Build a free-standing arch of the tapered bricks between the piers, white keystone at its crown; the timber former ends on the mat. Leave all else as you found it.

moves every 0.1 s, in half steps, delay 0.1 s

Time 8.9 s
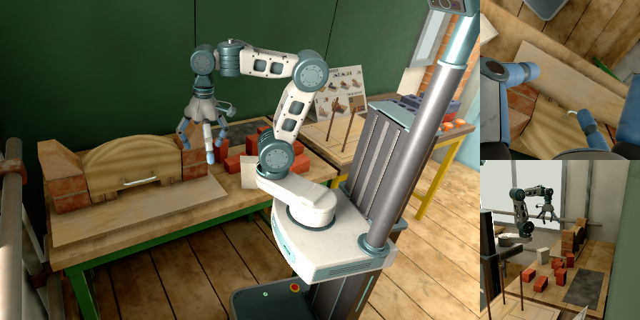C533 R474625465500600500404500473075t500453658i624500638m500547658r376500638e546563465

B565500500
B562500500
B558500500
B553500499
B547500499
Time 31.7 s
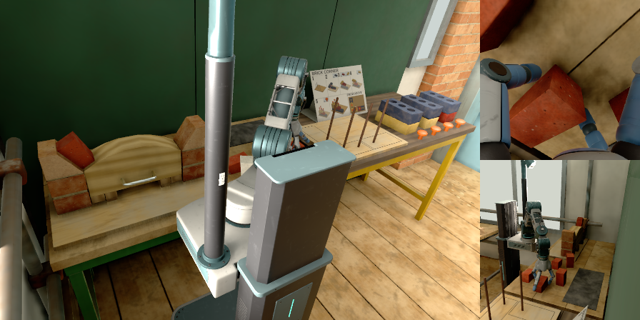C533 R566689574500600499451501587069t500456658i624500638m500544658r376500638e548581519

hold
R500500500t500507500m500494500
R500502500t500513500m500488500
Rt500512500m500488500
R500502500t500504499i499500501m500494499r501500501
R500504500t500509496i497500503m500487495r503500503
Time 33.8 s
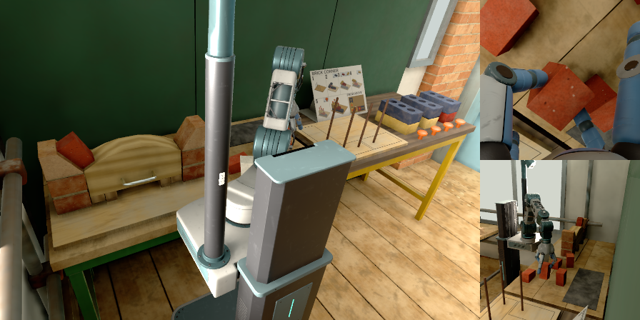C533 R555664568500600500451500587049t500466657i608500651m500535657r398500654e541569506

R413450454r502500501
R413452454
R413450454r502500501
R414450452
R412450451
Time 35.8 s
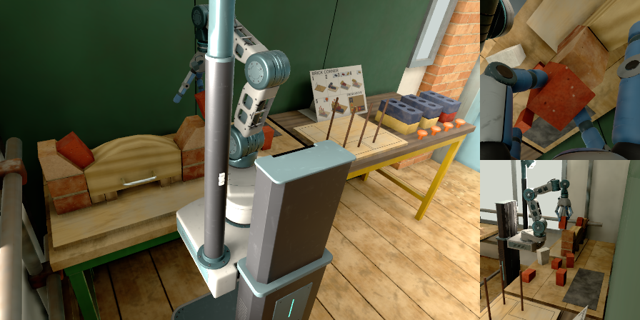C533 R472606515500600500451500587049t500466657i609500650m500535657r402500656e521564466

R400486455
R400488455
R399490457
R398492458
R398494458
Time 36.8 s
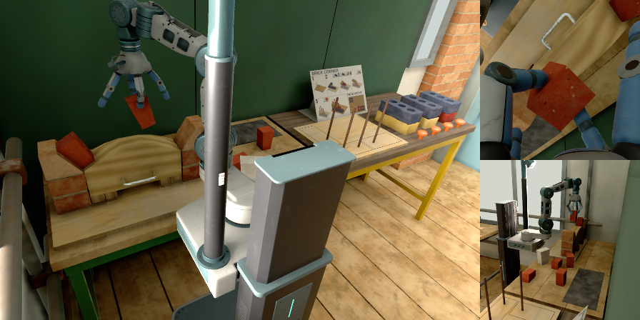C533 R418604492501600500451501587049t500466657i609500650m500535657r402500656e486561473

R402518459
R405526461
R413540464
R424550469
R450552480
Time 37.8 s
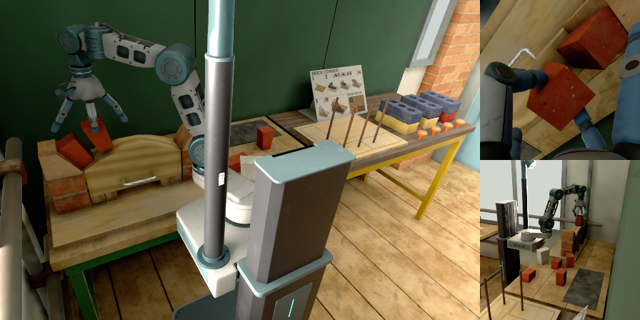C533 R387621479500600500451500587049t500466657i609500650m500535657r402500656e458566470

hold
hold
R503496499
hold
hold
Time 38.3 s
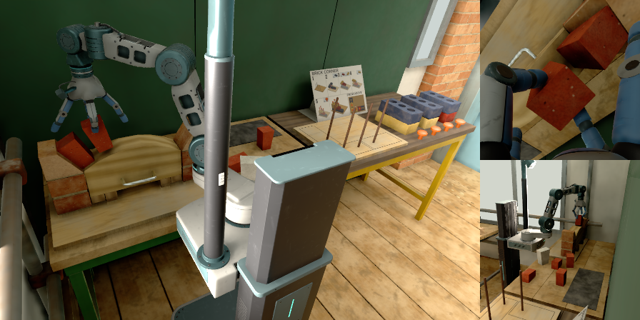C533 R387621479500600500451500587050t500466657i609500650m500534657r402500656e458566470

R503496499
hold
hold
R487506491
R472514481500498500500e474502477
R467516477e471502475
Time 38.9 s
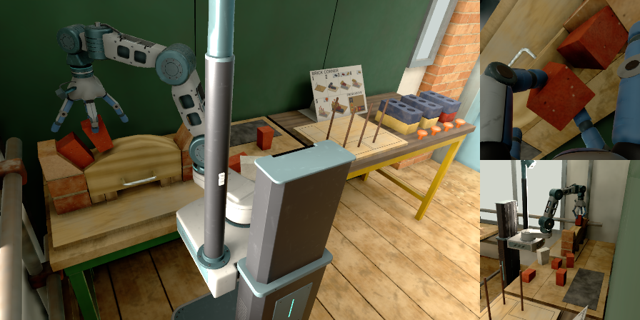C533 R387621479500600500451500587049t500466657i609500650m500534657r402500656e458566470

R474514482e477504484
R491516496
R502516501
R503508499
hold
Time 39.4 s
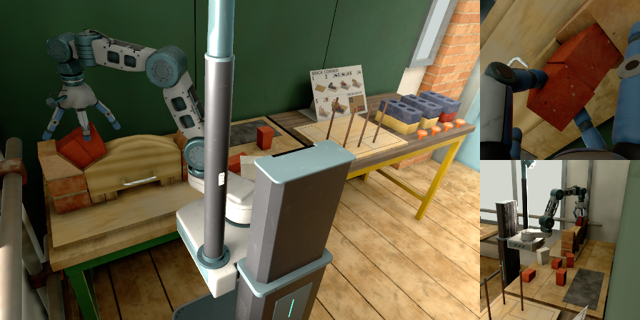C533 R382627476501600500450500587049t500466657i609500650m500534657r402500656e453566467

hold
R499504497t500515495m500475489
R499502497t500505498m500491497
R499500497t500499500m500501500
R498498499t500497500m500503500
R500484500t500495500m500504500
R501470498t500493500i507500495m500505500r487500493
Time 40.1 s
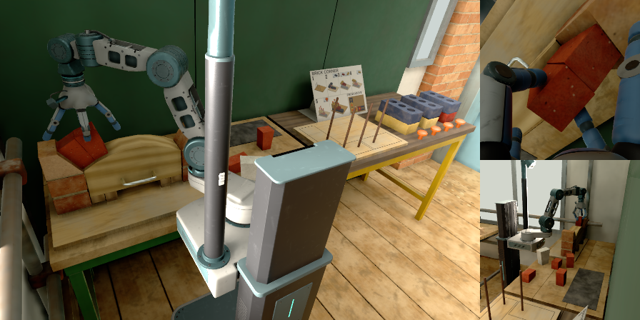C533 R382627475500600500450500587053t500465657i609500650m500537657r402500656e453566467

R503464499t500495500i511500492m500505500r482500489
R502470501m500503500r482500488
R501482503i509500492r487500490
Rr490500492
Ri504500496r493500494
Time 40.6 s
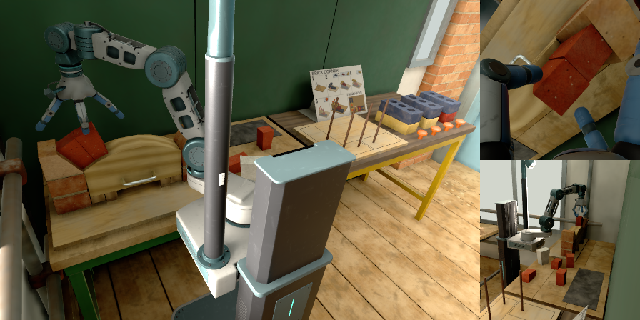C533 R382619475500600500450500586066t500458657i619500642m500542657r384500644e452567466

Rr495500496
R502496501t500493500m500507500
R510478507i501500499
R523456516
R549448531
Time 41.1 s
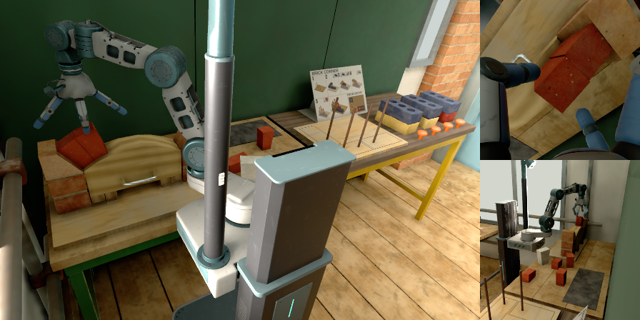C533 R382617476500600500450500586075t500453657i623500639m500547657r376500638e453566466

R573452546e559486524
R588462556
R591470558
R591478558500496500500
R592484556501488498500
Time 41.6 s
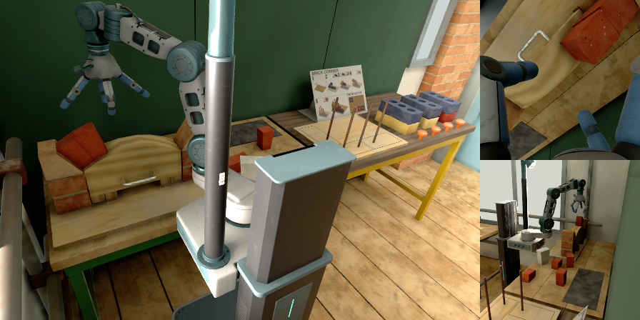C533 R401606488499600500450500586079t500451657i624500638m500549657r376500638e468563471

R594488558499482497500
R594490558499480497500
R593494559500476500500
R594498560500474500500
R596500559501474498500
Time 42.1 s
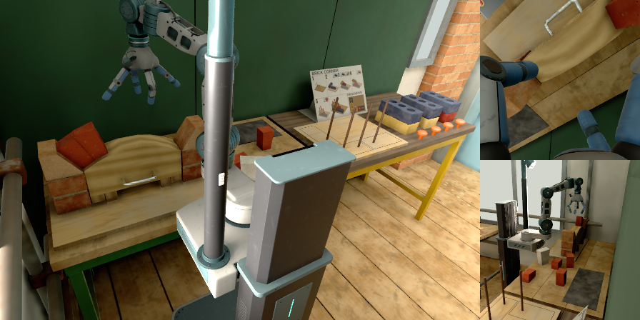C533 R427603504499600500436500577079t500451657i624500638m500549657r376500638e489561475

R593502559501472498500
R594500560501472498500
R593500562501472498500
R590498563501474498500
R590498563501474498500
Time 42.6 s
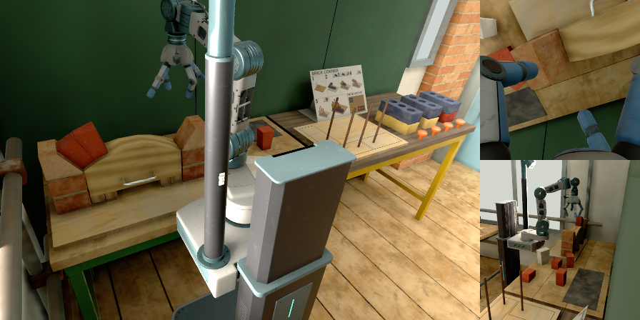C533 R452603521499600500418499557079t500451657i624500638m500549657r376500638e504561476

R591502565501478498500
R591506565501480498500
R588514566501486498500
R584524565501492498500
R577540565
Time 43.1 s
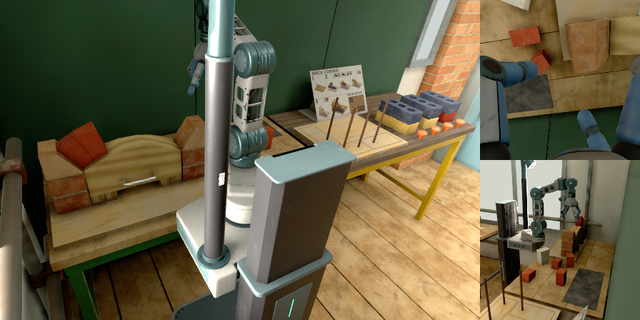C533 R477604538500600500408500539079t500451657i624500638m500549657r376500638e513561479

R566556560
R543568547500500500500
R520570531e514502522
R506574523496500502500e512502525
R501590520489502505500
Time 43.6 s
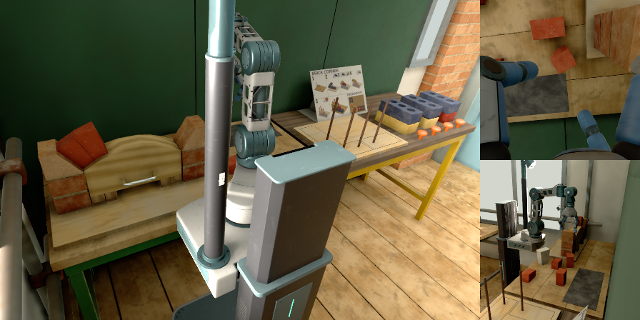C533 R492619552500600499407500537079t500451657i624500638m500549657r376500638e517561485

R490604518483502507500
R482608512479500510500
R478602507480500511500
R482582502484500509500
R486556500491500506500
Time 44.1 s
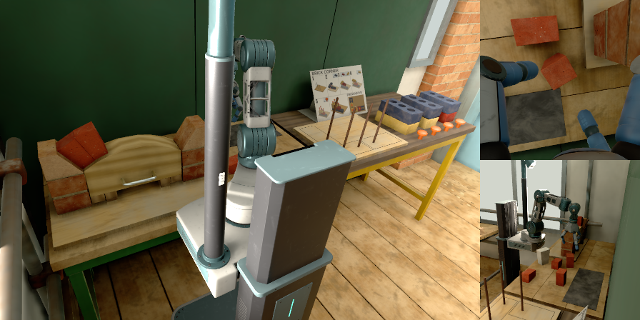C533 R489646555494598483407501537079t500451657i624500638m500549657r376500638e515565501

R493528500
hold
hold
hold
hold
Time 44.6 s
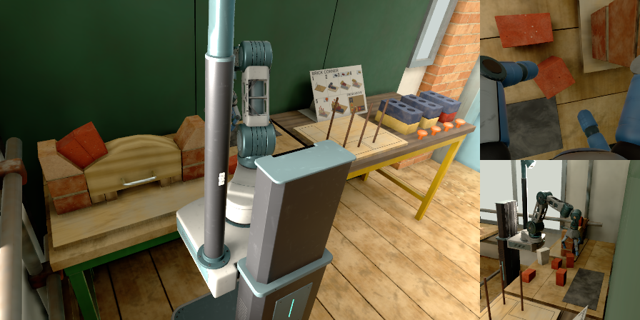C533 R487653555491597479407500537079t500451657i624500638m500549657r376500638e514566505

hold
R498500499
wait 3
R500522500
R500544500498500499500t500505500i499500501m500491499r502500501
R500552500t500503500i500500499m500497500r500500499
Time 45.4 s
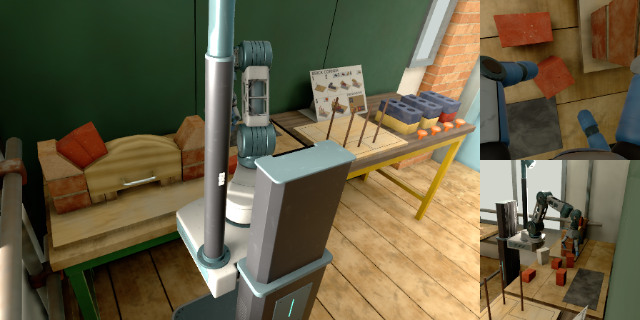C533 R487655555491597480407500537079t500451657i624500638m500549657r376500638e514566506

R500550500t500507499i499500501m500489498r502500502
R500548500t500500501i501500499m500502501r499500499
R500550500t500499501
R500546500
R500540500m500502500
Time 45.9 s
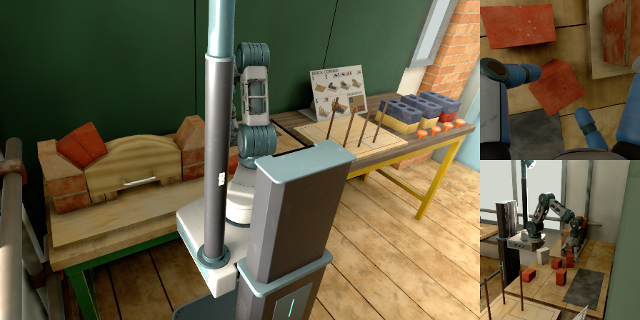C533 R487669555492597478407500537070t500455657i624500638m500544657r377500639e512569511

R500524500
hold
hold
hold
R500502500t500506500m500494500
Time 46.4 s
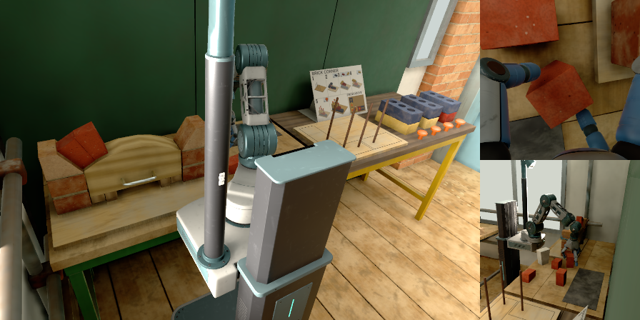C533 R487675555492597479407500537073t500454658i624500638m500546657r376500638e512571513

Rt500512500m500488500
R500502500t500512500m500488500
R500502500t500504500
R500502500t500506497i498500501m500491497r501500501
R498504499t500516493i496500504m500476490r503500503
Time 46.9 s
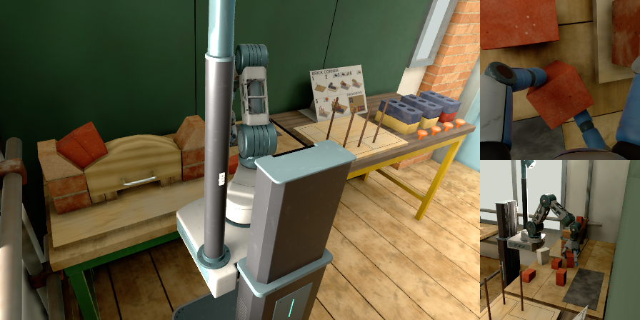C533 R487675555492597479407500537055t500463658i624500638m500537658r376500638e512571513

Rt500525488i493500506m500464481r505500505
R500496500i493500505r507500505
R500472500t500526489i493500505m500463481r507500505
R500444500i493500505r507500505
R499412497t500525490i493500505r507500505
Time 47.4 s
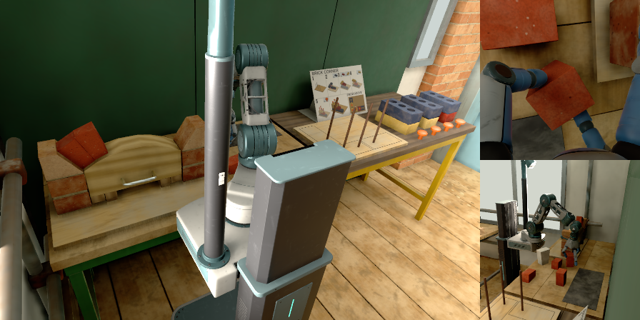C533 R487672555492597479407500538051t500465656i615500645m500536657r384500644e512570512

R499390494502500501500i493500505r507500505
R500382490507500497500i493500505r507500505
R501384484511500495500i493500504r507500504
R499386477516500494500i492500504r507500504
R499390473520500492500i494500503m500462480r508500504e516484424
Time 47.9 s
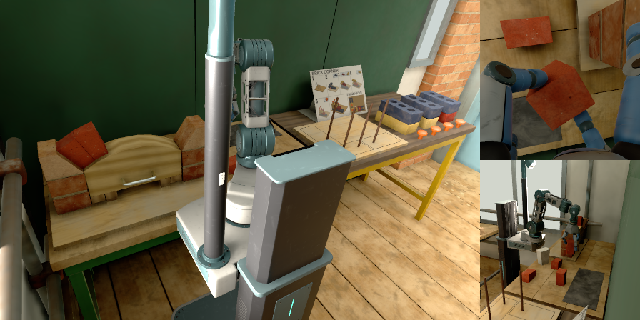C533 R487644553494599486407500538051t500465656i605500652m500536657r394500651e514564499

R497398466518500491500i494500503
R495406465516500491500r505500503
R490410459511498495500
R483408447
R469418440500500500500
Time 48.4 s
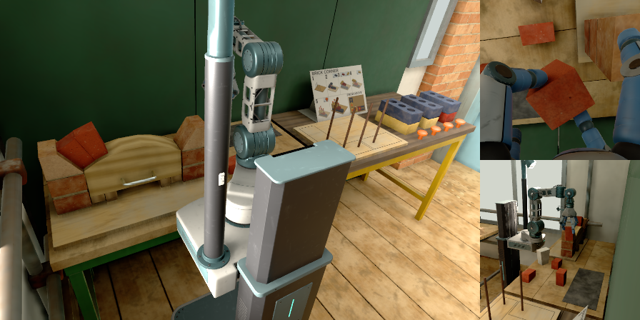C533 R486618543500600500407500537051t500465656i598500656m500536657r402500656e518561480

R445436435500502500500
R425458436500506500500
R413474435498512499500
R408484436498514499500
R405486437500516500500
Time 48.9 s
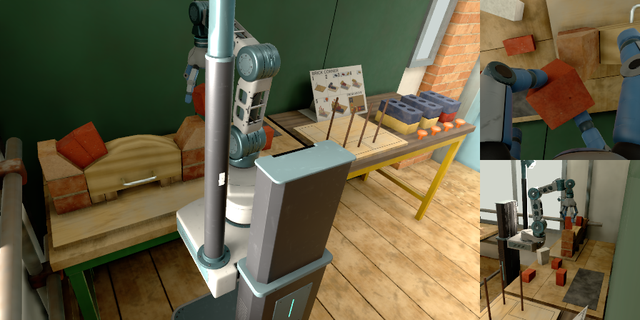C533 R471606527500600500409500542051t500465656i598500656m500536657r402500656e515562474

R407488438499520502500
R407488438499522502500
R404490438499522502500
R404492438499520502500
R405494437499520502500
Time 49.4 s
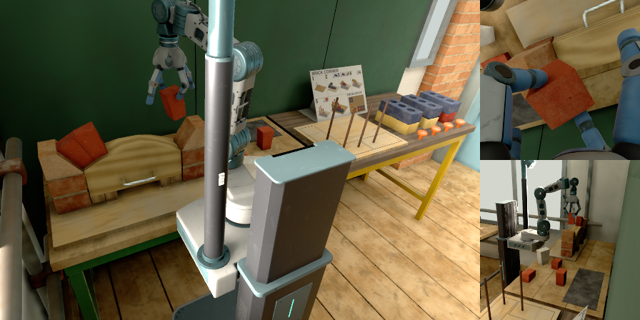C533 R443603509500600500420500560051t500465656i598500656m500536657r402500656e503562474

R404494438500518500500
R404498438500516500500
R404502441499514502500
R406508442499508502500
R407516445
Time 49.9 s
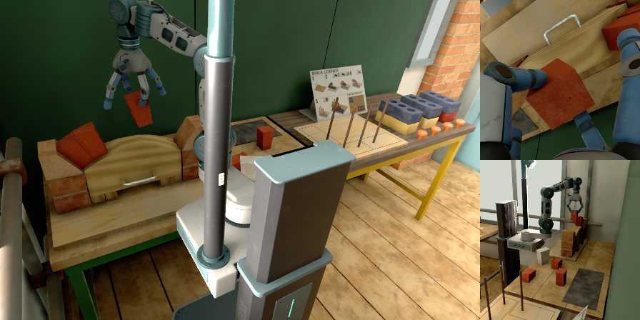C533 R418603492501600500430500571051t500465656i598500656m500536657r402500656e485561472

R408534454
R417552465
R441558476e462508503
R466554489
R488536499
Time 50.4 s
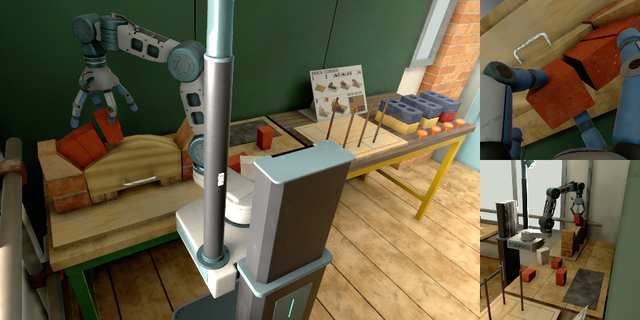C533 R397615482501600500430501571051t500465656i598500656m500536657r402500656e467563471

hold
R502498501
R502496501
hold
hold
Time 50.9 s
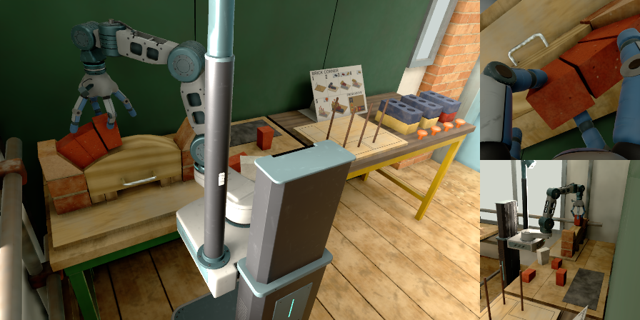C533 R396619482500600500430500572051t500465656i598500656m500536657r402500656e467563471

R498502499
R496512499500502500500
R496516499
R498514499t500524490m500462479
R500508500
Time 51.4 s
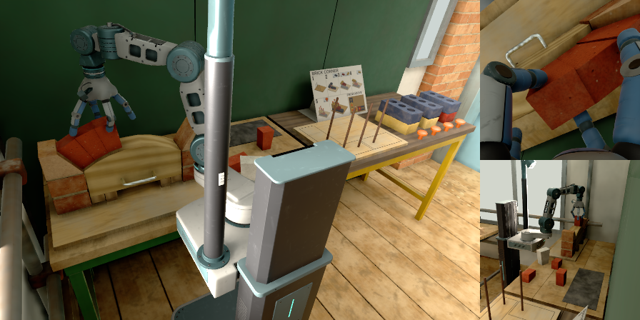C533 R395622482500600500431500572051t500465656i598500656m500536657r402500656e466563471

hold
R499504497
hold
Rt500522491m500463480
R498506499t500511497m500481493
R498504499t500499500m500501500
Rt500498500m500502500
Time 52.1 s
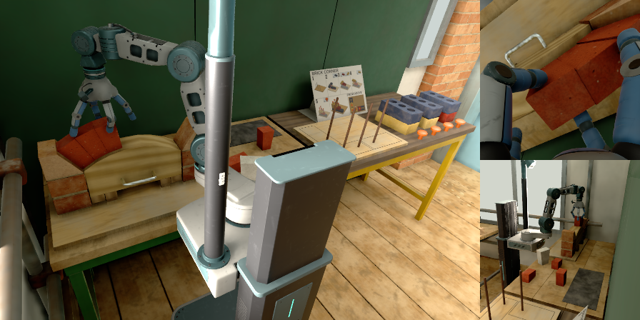C533 R395622482500600500431500572051t500465656i598500656m500536657r402500656e466563472

R498502499t500496500m500504500
R501490498
R501474498
R502466501
R502466501
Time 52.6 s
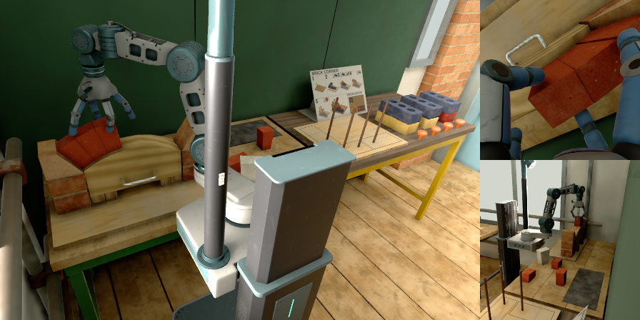C533 R395620482500600500431500572062t500461657i598500656m500542657r402500656e466564471

R502476501i502500499r498500499
Rt500498500i513500493m500501500r486500492
Rt500498501i518500489r480500488
Rt500498501i517500489r480500487
Rt500498500i514500490m500502500
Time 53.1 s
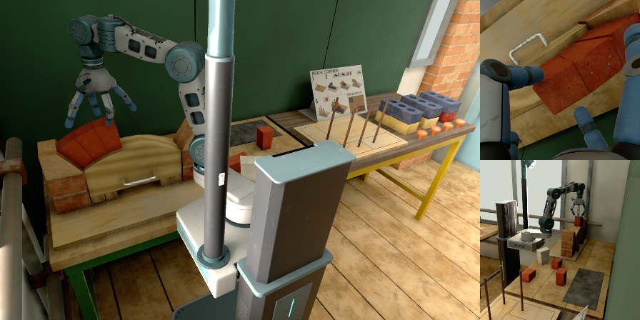C533 R395615482500600500431500572063t500460657i604500652m500541657r395500652e465564471

R513492506t500494500i510500492m500505500r492500493
R533480516m500505500
R558472528500502500500i503500497r497500497
R579468537r498500498
R590468543500502500500
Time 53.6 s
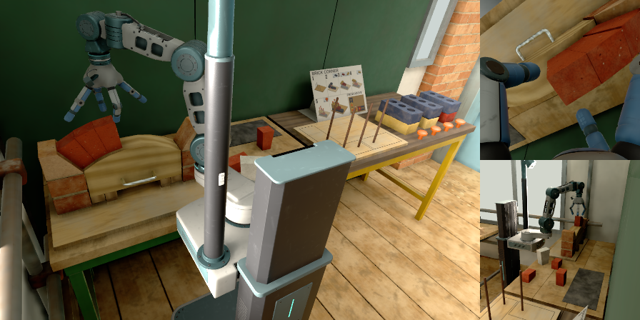C533 R402612486500600500431500572074t500453657i623500639m500547657r377500639e471562472

R596468544500504500500i501500499
R596472544
R597476543
R597478543499504497500
R599480544
